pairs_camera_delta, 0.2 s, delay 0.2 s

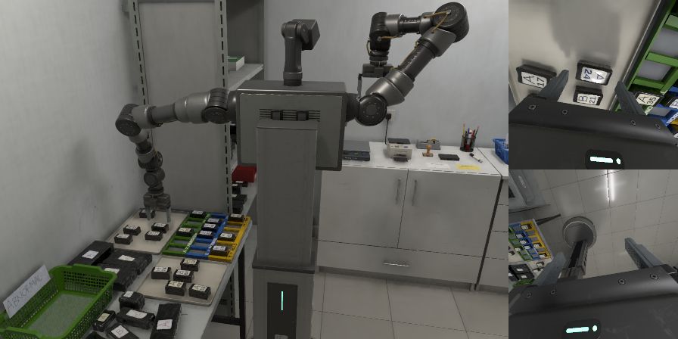R 478 -293 1628, 1 93 37, 99 5 -15, 110. L -436 224 1882, 1 93 37, 98 7 -20, 86. Base. Camera 1729, -1 -93 -37

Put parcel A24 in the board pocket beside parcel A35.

R: position x=+0 y=+0 z=+0 | L: position x=+2 y=+24 z=+8 rotation rx=+0.0 ry=+0.5 rz=+0.2 | base forward=+0 left=+0 turn_left=+0.0
